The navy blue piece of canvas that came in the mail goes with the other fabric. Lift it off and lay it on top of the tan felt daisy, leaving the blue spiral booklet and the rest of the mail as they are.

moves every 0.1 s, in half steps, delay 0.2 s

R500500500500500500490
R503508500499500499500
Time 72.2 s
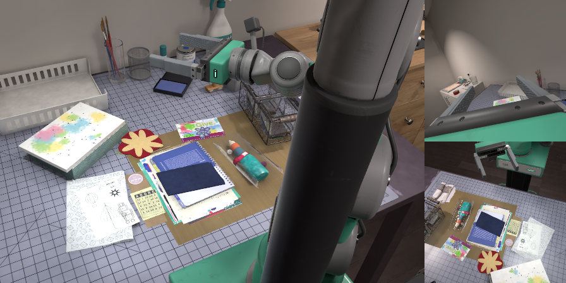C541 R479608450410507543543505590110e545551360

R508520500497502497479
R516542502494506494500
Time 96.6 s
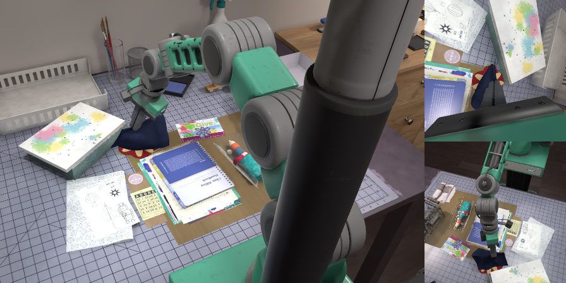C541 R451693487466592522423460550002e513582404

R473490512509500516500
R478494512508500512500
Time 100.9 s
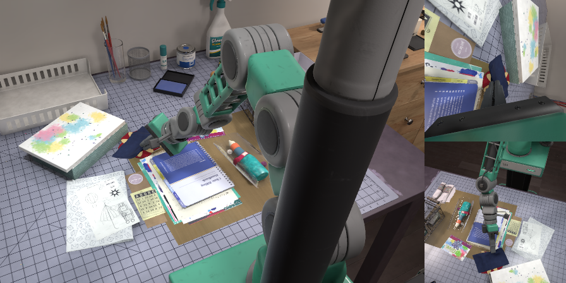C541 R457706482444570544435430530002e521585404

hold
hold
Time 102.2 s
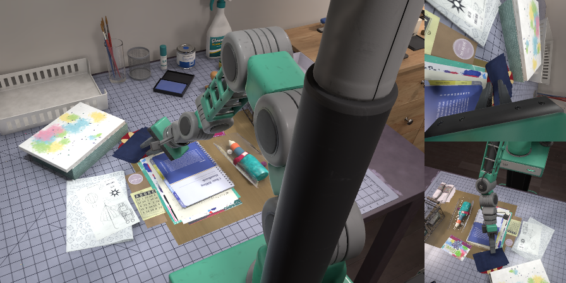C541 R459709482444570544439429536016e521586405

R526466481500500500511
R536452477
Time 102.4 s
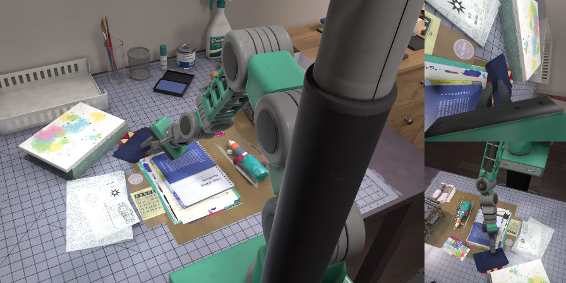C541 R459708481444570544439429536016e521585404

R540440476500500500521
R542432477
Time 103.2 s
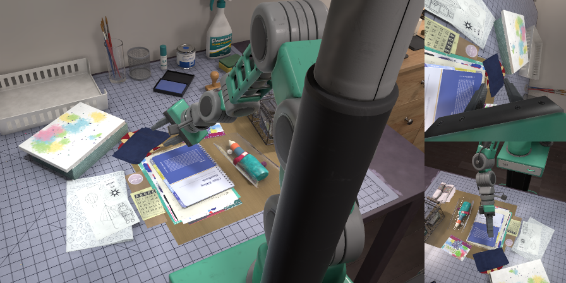C541 R471688474444570544439429535050e530568391

hold
hold
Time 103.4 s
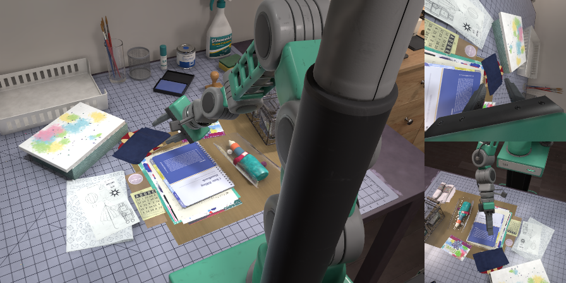C541 R472685473444570545439429536050e531566389

hold
hold
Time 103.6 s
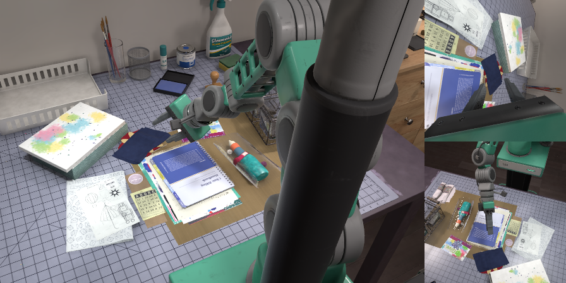C541 R472684473444570544439429536050e532566389

hold
hold
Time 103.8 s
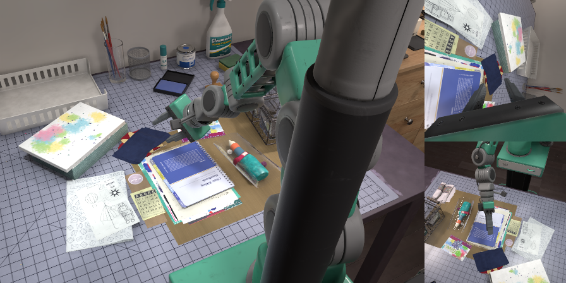C541 R472684473444570544439429536050e532566389

hold
hold
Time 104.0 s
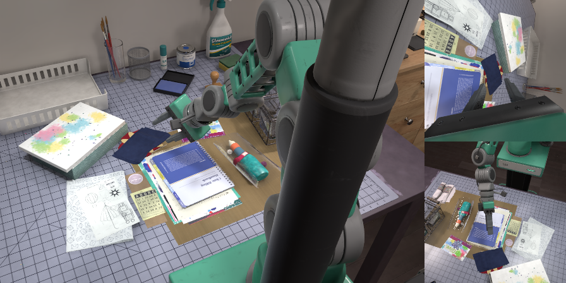C541 R472684473444570544439429536050e532566389

hold
hold
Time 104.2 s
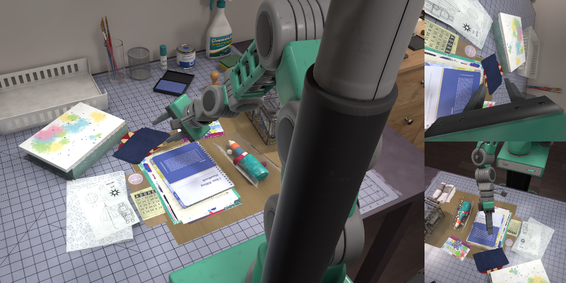C541 R472684473444570544439429536050e532566389

done
